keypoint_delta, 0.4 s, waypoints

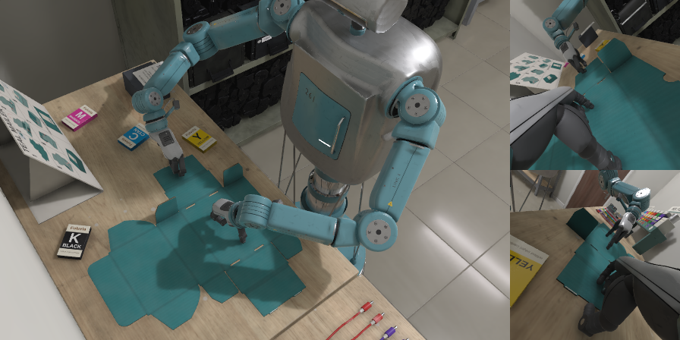R -178 1170 951, 4 100 -6, 52 -7 -85, 26, tips 16 18 107, 16 75 107, 6 44 75. L -17 1156 742, -1 100 0, 74 1 -68, 69, tips 16 12 122, 16 -102 125, 6 -43 74. Base. Camera 1169, 4 77 63, 100 -5 0

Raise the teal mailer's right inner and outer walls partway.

R507484489497501504501501496t500500500i500500500m500500500 L502512500493499510515501490t503495501i501512503m500500501 B500500500
